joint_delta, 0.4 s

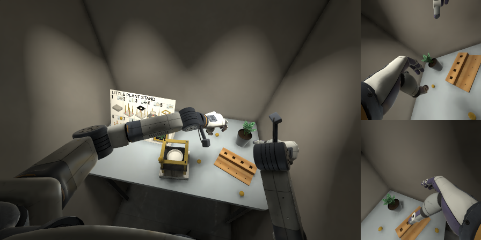R joints 6 13 -17 130 -32 -102 103, 498 -270 1161, 64 6 -76, 9 -100 0, 96, tips 15 -12 123, 21 106 124, 4 106 125, -13 107 122, -28 104 102. L joints 53 22 -74 90 39 -38 10, 584 -72 1084, 28 -17 -94, -48 83 -29, 41, tips 15 -19 124, 24 -75 126, 6 -75 125, -10 -40 66, -21 -39 60. Torso joints 939. Base. Camera 127 15 1648, 65 13 -75, 19 -98 0

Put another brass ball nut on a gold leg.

Rt500500500i500500500r500500500 L394462571500310410688500t500500500i500500500m500500500r500500499l500500500 B500500500
